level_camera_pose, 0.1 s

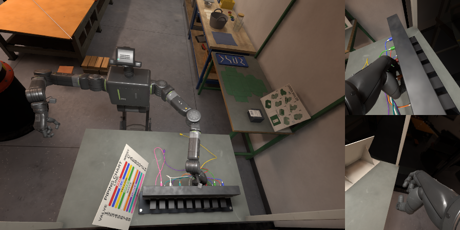R -538 893 432, 36 93 -6, -15 -1 -99, 15, tips 17 26 106, 17 68 108, 7 43 74, -10 40 66, -22 39 60. L 321 1062 200, -15 94 -31, -97 -20 -12, 2, tips 19 -34 105, 19 -57 107, 7 -45 62, -10 -43 56, -22 -42 50. Base. Camera 2057, 12 81 57, 99 -15 0
R366723358536593494485499401015t500500500i500500500m500500500r500500500l500500500 L580765300485594469403480488002t500500500i500500500m500500500r500500500l500500500 B500500500

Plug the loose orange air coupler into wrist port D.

Ri500501500m500500499r500500499 L580765299485594468403480489000t504488493i503514492
